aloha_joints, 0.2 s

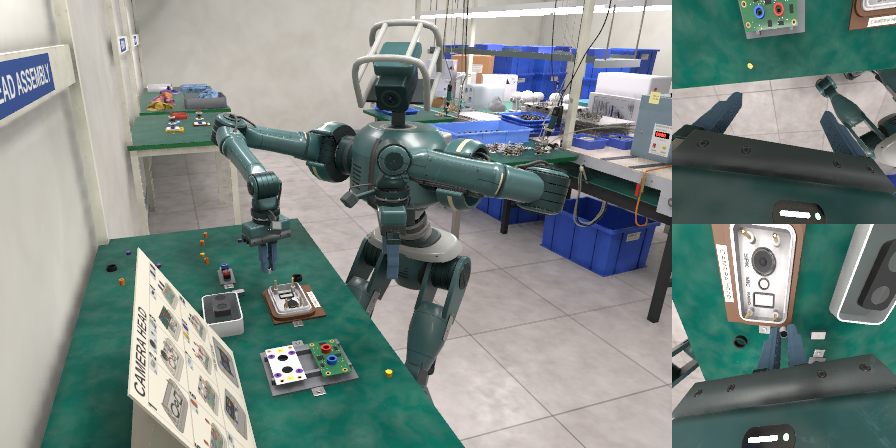R joints 109 31 -113 104 -76 74 -7, 439 -111 889, 0 0 -100, 96 -27 0, 11. L joints 105 52 -86 104 -78 103 1, 440 238 1006, 1 2 -100, -80 -60 -2, 110. Torso joints 315. Base. Camera 1231 717 1434, -74 -57 -36, -61 79 0
[1.828, 0.901, -1.506, 1.812, -1.364, 1.797, 0.012, 1.00, 1.906, 0.538, -1.969, 1.814, -1.335, 1.297, -0.117, 0.10, 0.315, 0.000, 0.000, 0.000]

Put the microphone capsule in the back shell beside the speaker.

[1.827, 0.901, -1.506, 1.813, -1.364, 1.795, 0.012, 1.00, 1.885, 0.427, -1.970, 1.768, -1.330, 1.260, -0.057, 0.09, 0.316, 0.000, 0.000, 0.000]
